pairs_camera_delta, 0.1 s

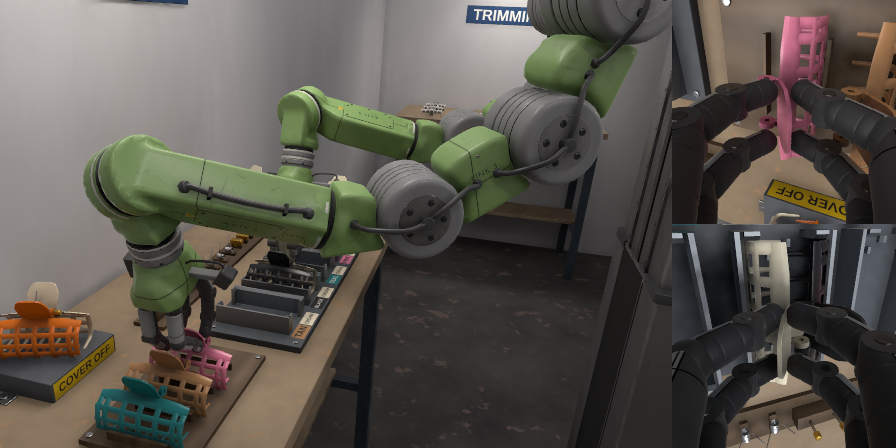R -91 44 997, -13 99 2, -21 -1 -98, 0, tips 18 -7 147, 18 9 147, -18 8 147, -18 -8 147. L -197 146 723, 5 77 64, -26 63 -73, 7, tips 19 11 146, 18 -12 146, -18 -12 146, -18 11 147. Base. Camera 1333, 4 -94 -35

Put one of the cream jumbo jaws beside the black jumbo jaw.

R: position x=+0 y=+1 z=+0 rotation rx=+0.1 ry=+0.1 rz=+0.0 grip=+2 thumb thumb_x=+0 thumb_y=-1 thumb_z=+0 index index_x=+0 index_y=+1 index_z=-1 middle middle_x=+0 middle_y=+1 middle_z=-1 ring ring_x=+0 ring_y=-2 ring_z=-1 | L: position x=+0 y=+0 z=+0 rotation rx=-0.1 ry=+0.0 rz=+0.0 grip=-7 thumb thumb_x=+0 thumb_y=-4 thumb_z=+0 index index_x=+0 index_y=+4 index_z=+0 middle middle_x=+0 middle_y=+4 middle_z=+0 ring ring_x=+0 ring_y=-5 ring_z=+0 | base forward=+0 left=+0 turn_left=+0.0
